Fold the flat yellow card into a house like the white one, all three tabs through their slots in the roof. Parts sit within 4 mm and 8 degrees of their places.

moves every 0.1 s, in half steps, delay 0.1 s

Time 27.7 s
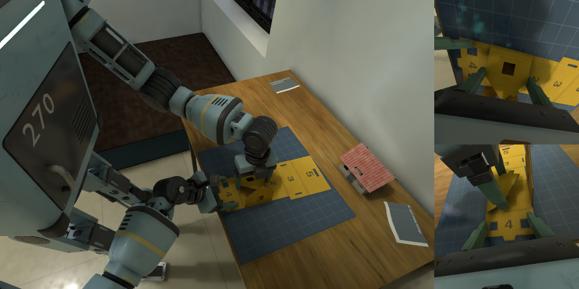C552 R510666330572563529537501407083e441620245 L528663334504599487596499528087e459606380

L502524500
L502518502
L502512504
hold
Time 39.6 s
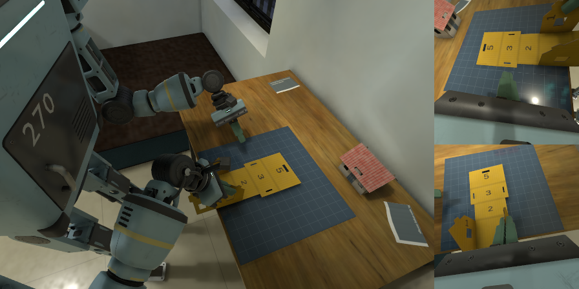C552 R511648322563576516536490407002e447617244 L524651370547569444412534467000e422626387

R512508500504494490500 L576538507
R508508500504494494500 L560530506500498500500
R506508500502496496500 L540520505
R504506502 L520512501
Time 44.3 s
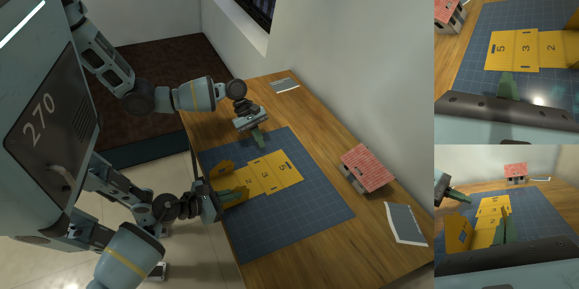C552 R516653324589529535540489409002e431621238 L541659371547569445412533467000e438620390

R496488500494506514500
R490486498491512522500
R486486498487516534500
R484488499485518543500
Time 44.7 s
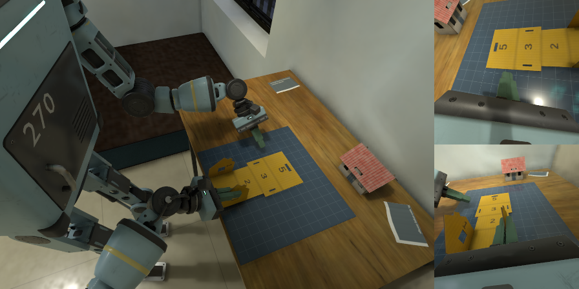C552 R514650323586543528535489407002e435620240 L541659371547569445412534467000e438620390

R484492499486518549500
R486498498488518552500
R492502496490516552500e536500555
R496504496490514548500
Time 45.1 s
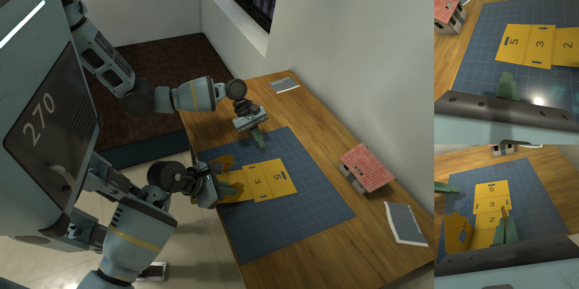C552 R511649323568573512526491404002e443620249 L541659371547569445412534467000e438620390

R498504498491510538500
R502504498495506526500
R502504498498502514500
hold
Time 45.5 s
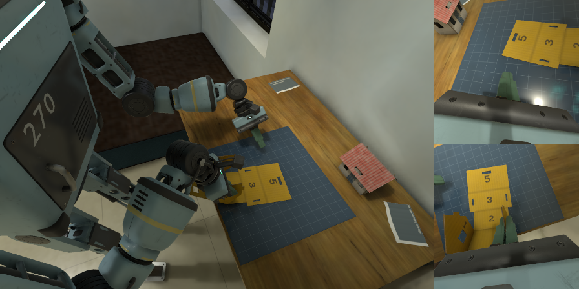C552 R511650322548588504523492403002e448619255 L541659371547569445412533467000e438620390

R500500500
hold
hold
R508504502496500514500
R516508501495500528500
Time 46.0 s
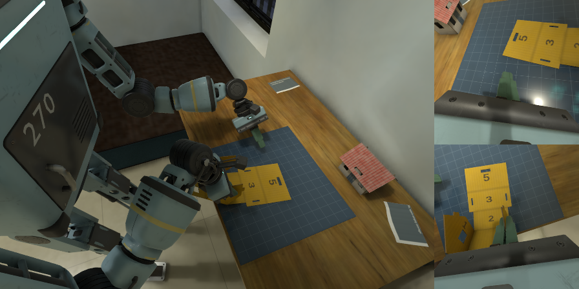C552 R511650322547588504523492403002e448619256 L541659371547569445412533467000e438620390

R526514503494500546500
R532522505492500558500
R528520505492500556500
R520520505492500550500
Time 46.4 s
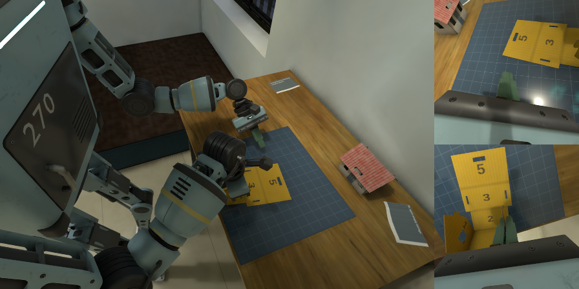C552 R518653323512599499525496403002e462610269 L541659371547569445412534467000e438620390

R516520503494500544500
R514520502495500538500
R510518500495500532500
R506512500497500522500
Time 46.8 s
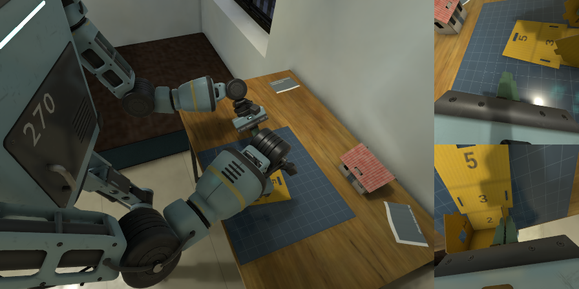C552 R521657324479598494526500403002e473599281 L541659371547569445412533467000e438620390

R502506500
hold
hold
hold
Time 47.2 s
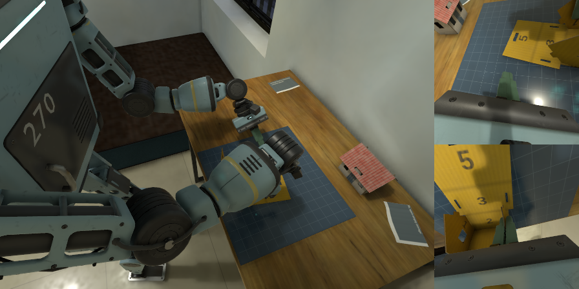C552 R521658324473596493526501403002e474597283 L540659371547569445412533467000e438620390

hold
R502494500502498488500
R504484500503498476500
R500480502505496466500e476538445
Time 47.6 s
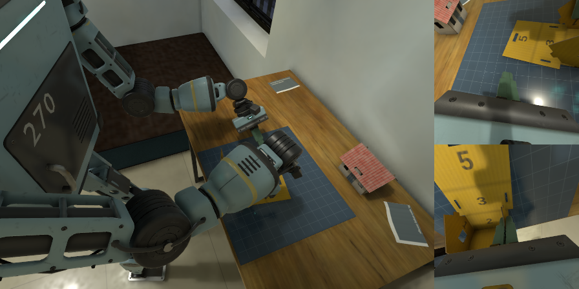C552 R522658324479598494526500404002e472601279 L541659371547569445412533467000e438621390

R498480504507494458500
R496480504510494450500
R496480502512492442500
R492480500514492435500
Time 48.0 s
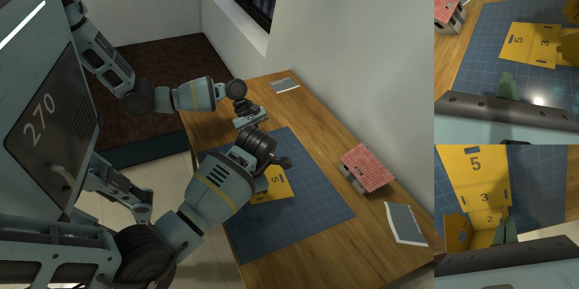C552 R521653324514599500530495405002e463610265 L541659371547569445412533467000e438620390

R488482498517490427500
R486486498521490419500 L498498498
R486494496523490421500e399538427
R486500494521490427500e394534446 L498498496
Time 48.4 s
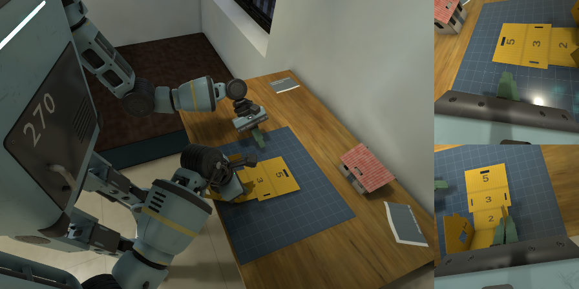C552 R518650324563576515533491406002e446618247 L540659371547569445412533467000e438621390

R488506494520492437500 L498498496
R492512494516492445500 L496496496
R494516496513494458500
R494516496509496472500 L498498498
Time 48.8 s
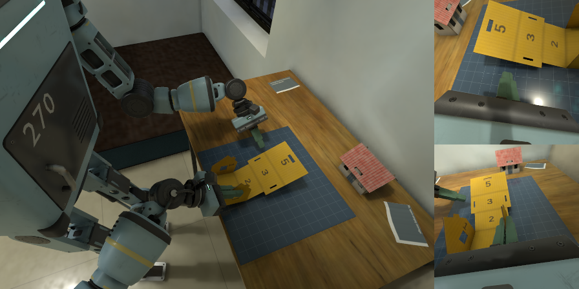C552 R516651323588539528534489407001e429622241 L540658370547569445412534466000e438621389

R498510498505498484500
R500506498502498492500 L498500500
hold
R500500500500500498500
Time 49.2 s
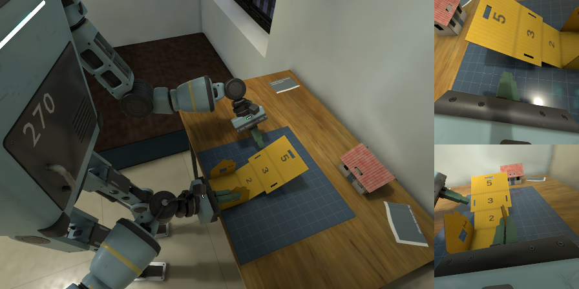C552 R515653323591528531535489407001e426623241 L539658370547569445412533466000e437621389

hold
hold
L508500490498498502500
L515500475498496504500
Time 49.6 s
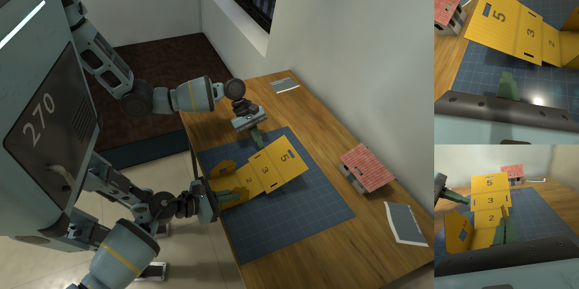C552 R515653323591527531535489407001e426623242 L539658370547569445412533466000e438621388

L521498463498498504500
R502500500500500500519 L521498459498498504500
L515496465
R500498498 L509498478
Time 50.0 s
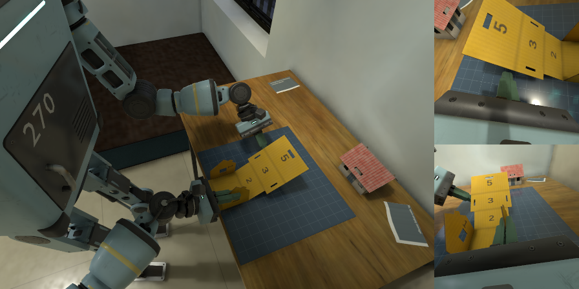C552 R515653323591528531535489407011e426623242 L543658362546569444412530464000e442619384

R488490496500500502500 L504498488
R474480493498500506500
R458468487496500508500
R448460488496500512506
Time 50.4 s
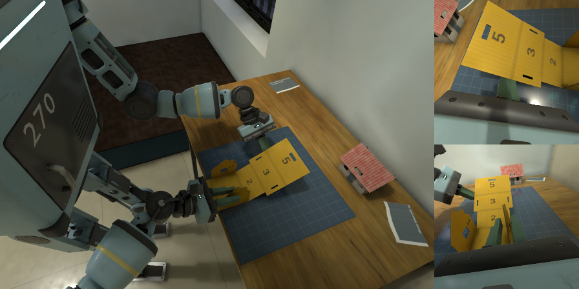C552 R512651322590530531535489407020e425622239 L544657360546569444412530464000e442618384

R446462502499500518500
R453470524503502524505
R473490543505502528500
R498508550505502526500
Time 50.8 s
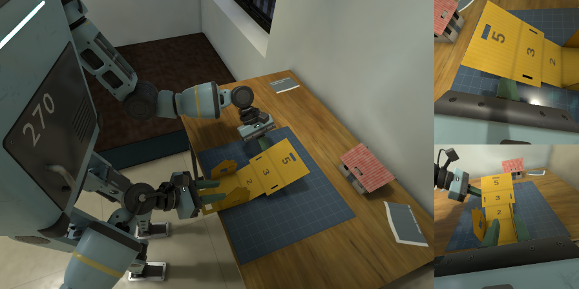C552 R500643324585544530536495407031e424622238 L544657360546569444412530464000e442618384

R521522541503500520500
R535530527498500514503
R533526515498500508500
R522518511498500504500
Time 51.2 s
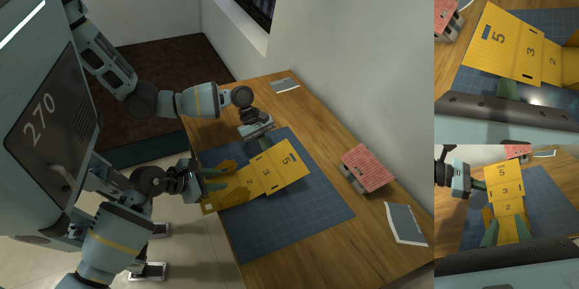C552 R505648332578555530536500407034e431623246 L544658360546569444412530464000e442618384

R512510506
hold
hold
hold
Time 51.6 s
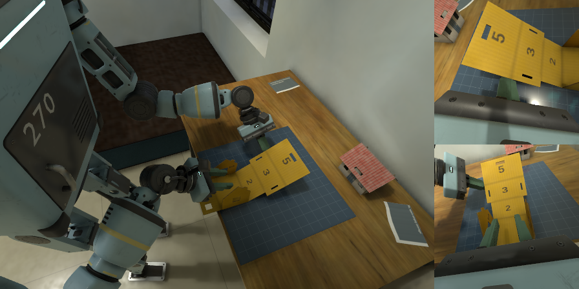C552 R508650333578556530536500407034e432623247 L544657360546569444412530464000e442618384

R502504500500504500530
R504508500500506500540
R504506500500506500540
R502502500500502500527
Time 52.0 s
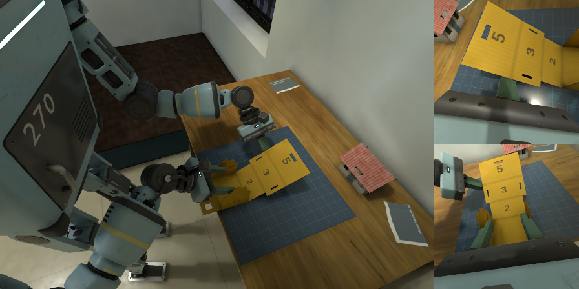C552 R508651333579556527533500406073e431624249 L544658360546569444412530464000e442618384

hold
hold
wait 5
R500504498500500500491
R498510498500500500476
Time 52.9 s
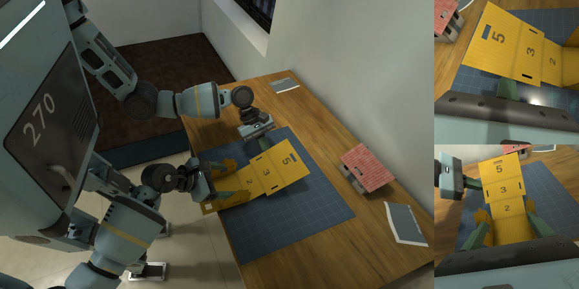C552 R508651333578556527533500406086e431624249 L544657360546569444412530464000e442618384

R494522498
R492532498500500498488
R490542498502500496500
R490550498
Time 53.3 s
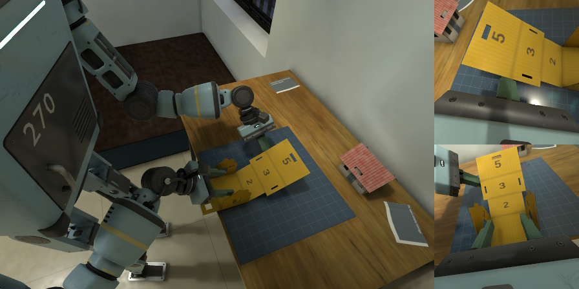C552 R507656332579555527533500406057e429624249 L544658360546569444412530464000e442618384

R492548498502502498500
R494538498
R496526500500500498500
R500514500500500498497
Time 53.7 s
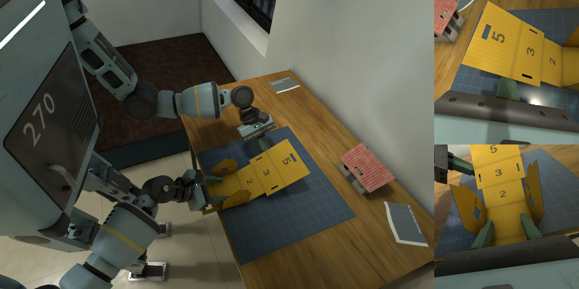C552 R505666332580553527532500405057e426625250 L544657360546569444412530464000e442618384

hold
R498510498
hold
R500510498498500504500
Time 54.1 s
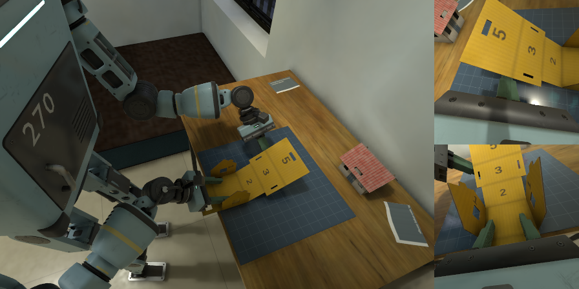C552 R505666332581551528532500405054e425625250 L544658360546569444412530464000e442618384

hold
hold
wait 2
R498514496 L504494490500506500500
R500518496 L503488482498512504500
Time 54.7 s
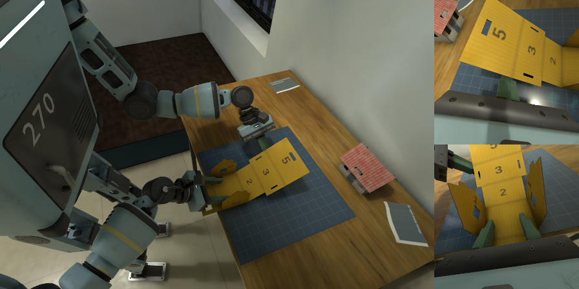C552 R506666332581552528532500405054e426625250 L544658360546569444411530464000e443618384

L491470480494510512500
L475452481489504520500
L463442479487500524500
L455442480489500526500
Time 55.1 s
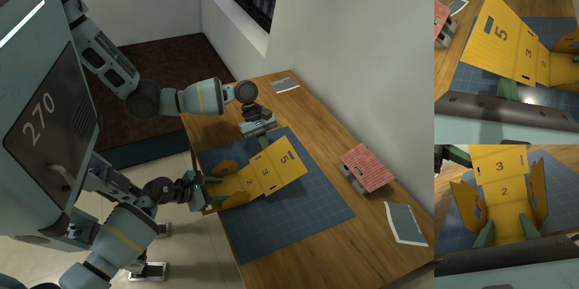C552 R506666332581551528532500405054e425625250 L540650356535570438407519468000e444617383

R498518496 L445446478489500528500
L435454474489500528500e482510497
L429466472489500528500e475516515
L427476473491500528500e471516521
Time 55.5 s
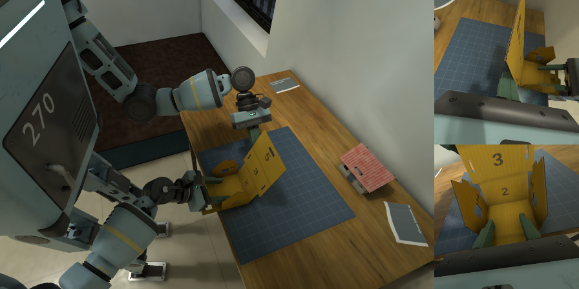C552 R506666332581551528532500405054e425625250 L527640351521571433405497468000e441619382

L445486478495500518500e474512511
L467492485
L476496487
L478498487
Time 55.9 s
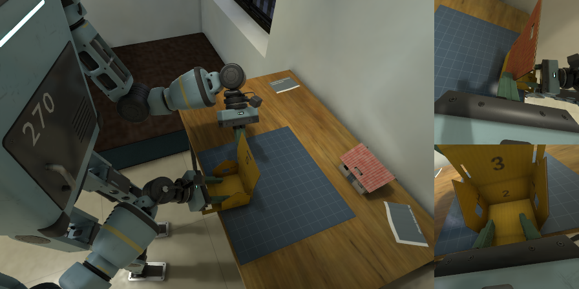C552 R506666333581551528532500405054e425625250 L517637348514571431406487467000e435621384

L480500487
L486502490
L490504494e490504504
L492504496e492504512
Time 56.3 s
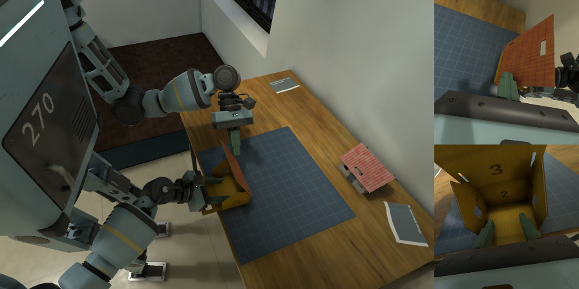C552 R506666332581551528532500405054e425625250 L513637346514570430406487468000e432622383

Le496504510
hold
hold
hold
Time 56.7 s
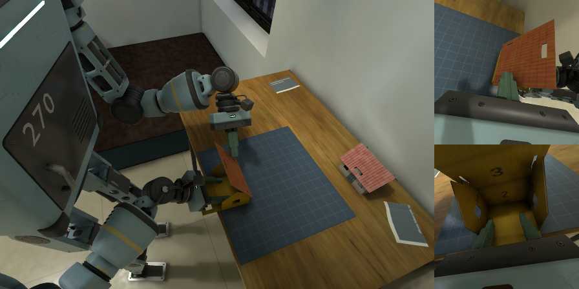C552 R506666332581551528532500405054e425625250 L512638346514570430406486468000e432623384

L500502498500504502500
L496504494500508502500
L494504494500506500500
L492506494
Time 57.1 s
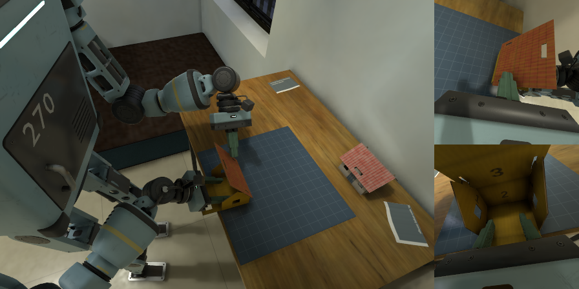C552 R506666332581551528532500405054e425625250 L512638345511571430405486471000e433623385

L492506494
L492506496
L494506496
L494506498
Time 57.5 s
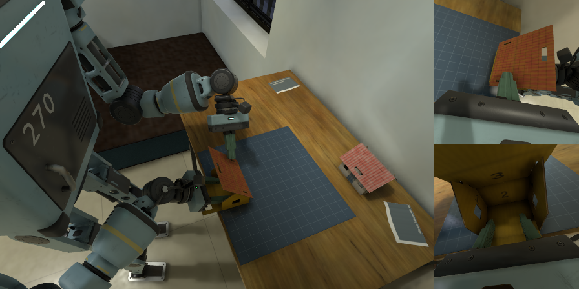C552 R506666332581551528532500405054e425625250 L510639344511570430405486471000e430623384

L494506498
L494506498
L494506498
L496506498
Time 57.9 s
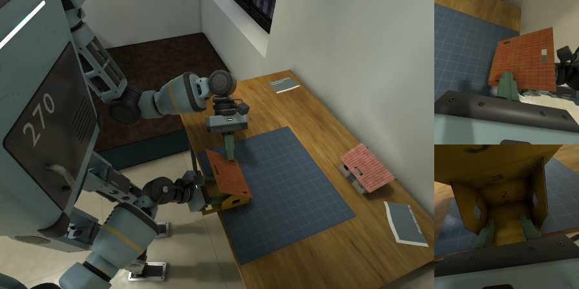C552 R506666332581551528532500405054e425625250 L509640344511570430405487471000e429624384

L496506498
hold
hold
R496508494498502506500 L500500500
R490498492498506506485 L506494502
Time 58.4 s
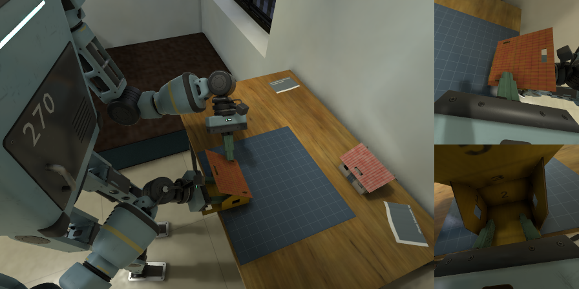C552 R505666332581552527532500405054e425625250 L509640344511570430405486471000e429624384

R476488489498506504500 L516484503
R457480485500504502470 L520474503502500500514
R435486480500502502500 L514472490506500500500
R427494479498502504500 L503474478510502502500e520490503
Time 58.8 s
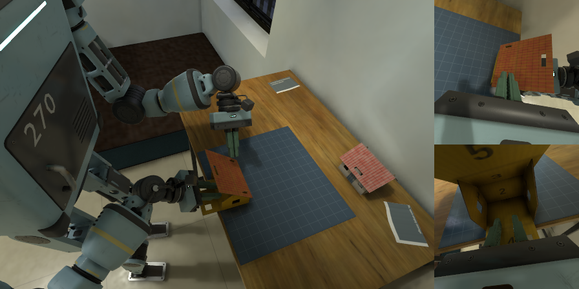C552 R496663329581553525529500404017e419625247 L512635344511572431405487471014e434622384

R451498486e483494477 L499484484508502502500e514494508
Re523492479 L500496496504500500500
Re545490482
R502502500e549488484
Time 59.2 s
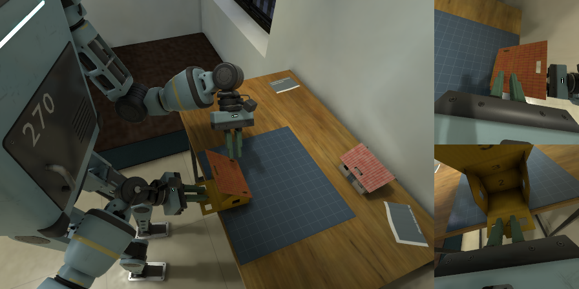C552 R490662327580555524528500404017e421624242 L512633342510574434405488471014e436621385

R490504496500500502490e539490485 L498500494502500500521
R453510486498500508500e503492478 L493488476510502502500e510498500
R425522479496500514490 L489476462516502501523e520492505
R437548482496500512500 L489476464516502499500e520490501
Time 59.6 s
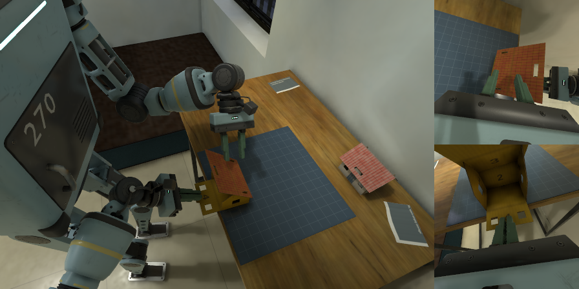C552 R482664324577559523528500404000e423622238 L511630337510579439405489471044e438620385

R472568491498500506500 L491488474512502502500e512494494
R510558504 L498494488
R534538511
R540518513
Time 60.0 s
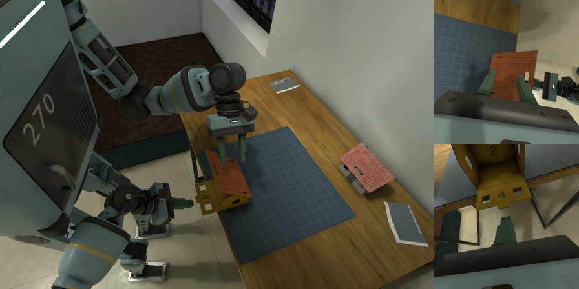C552 R480675324576561522528500404000e421623239 L510628334509582443405490472044e440619384

R532506511
R516500505
R506500500
R500500500
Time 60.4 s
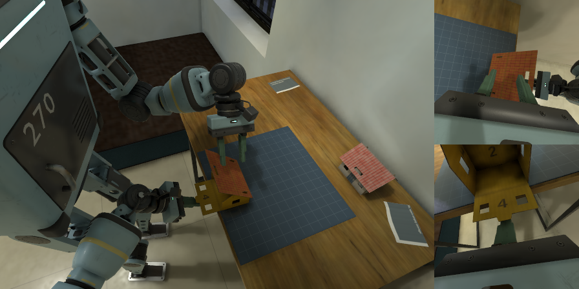C552 R486677326576561522528500404000e425623242 L510628334508582443405490472044e440619384

hold
hold
L494512498
L488526496500498500500
L484534495
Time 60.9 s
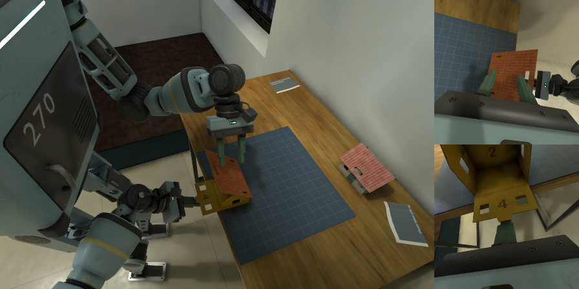C552 R486677326576561522528500404000e425623242 L509631333509582443405490471044e438620384

R500500500 L484536495
R502490498 L488538496
R504480498 L492540498
R504474498 L496532500
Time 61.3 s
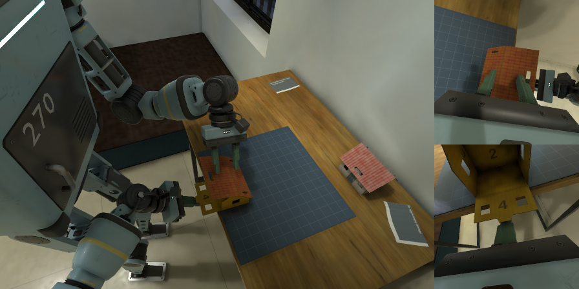C552 R486675326576561522528500404000e425623242 L506637332509582443405490471044e434622384

R504470500 L498522500
R506468502 L500512500
R508468504
R512470504
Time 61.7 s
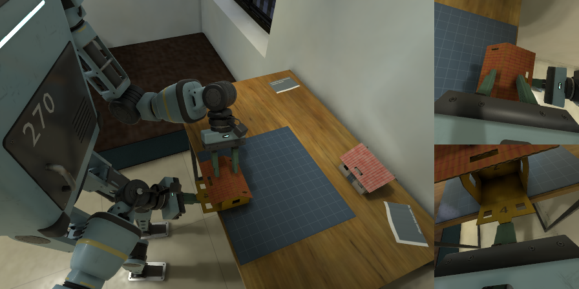C552 R487668326576561522528500404000e427622240 L506640332509582443405491471044e432623384

R518472505
R522476507
R524480509
R526486507
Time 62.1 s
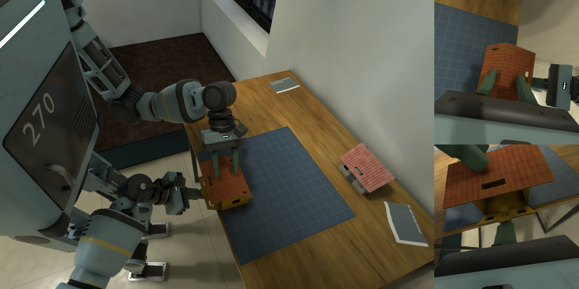C552 R491663327576562522528500404000e429622241 L506640332510582443405491471044e432623384

R526490507
R522494505
R520496505
R514500506
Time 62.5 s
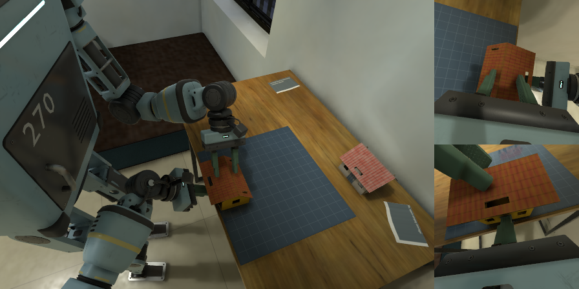C552 R496661328576561522528500404000e433622243 L506640332510582443405491471044e432623384

R510502504
hold
hold
L498506500
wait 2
R506500500 L500510500
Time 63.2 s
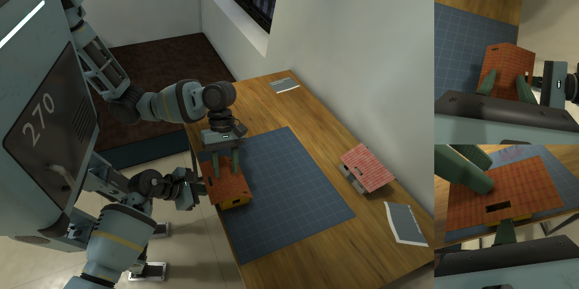C552 R497661329575562522528500404000e433622243 L506640332510582443405491470044e432623384

L500512502
R506500502 L502516502
L506518502
L506520504
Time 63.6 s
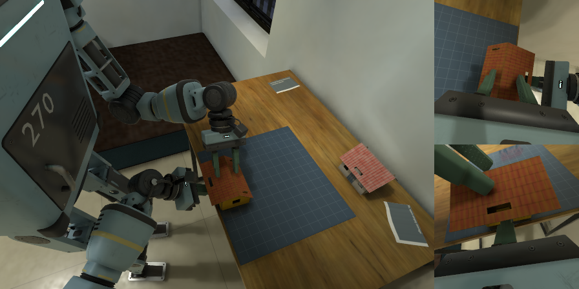C552 R497661329575562522528500404000e434622244 L507641333510581443405491471045e432623385

L504516502
L502514502
R506500500 L502514502
L504514502
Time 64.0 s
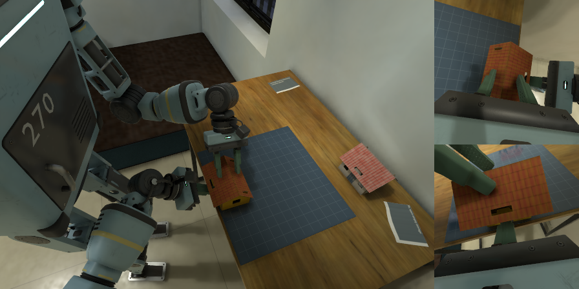C552 R497661329576562522528500404000e434622244 L508642333510581443405491471044e433623385

L504514502
L500514500
L498512500
L498514500
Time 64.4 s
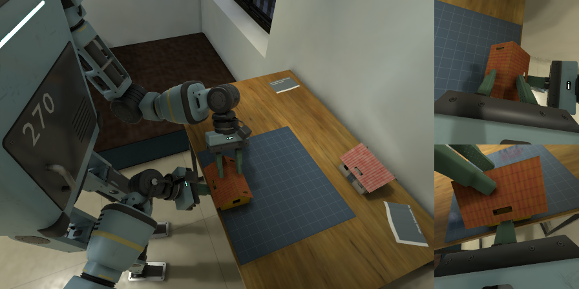C552 R497661329576562522528500404000e434622244 L509643333510581443405491471044e433622385

L498516500
hold
hold
hold
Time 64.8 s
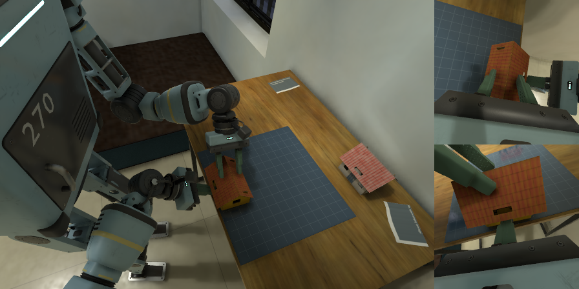C552 R497661329576562522528500404000e434622244 L509644333511581443405492471044e433622385

hold
L496516500
L496518500
hold
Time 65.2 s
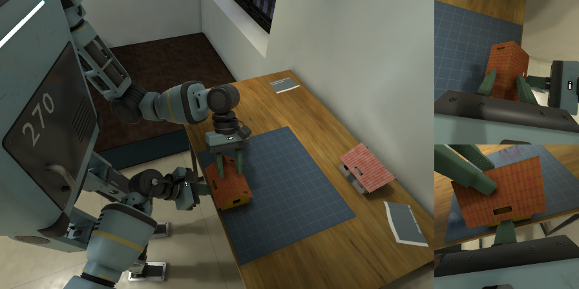C552 R497661329576562522528500404000e434622244 L510644333511581443405492471044e433622385

hold
hold
hold
L494520500
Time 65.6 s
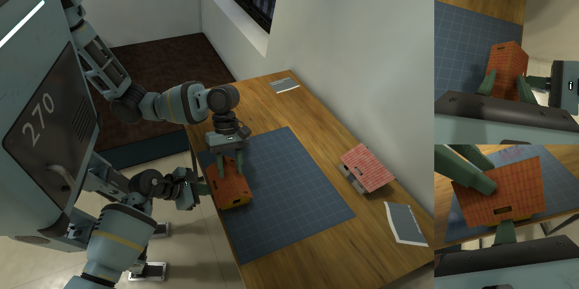C552 R497661329576562522528500404000e434622244 L510644333511581443405492471044e433622385

L494522500
hold
hold
hold
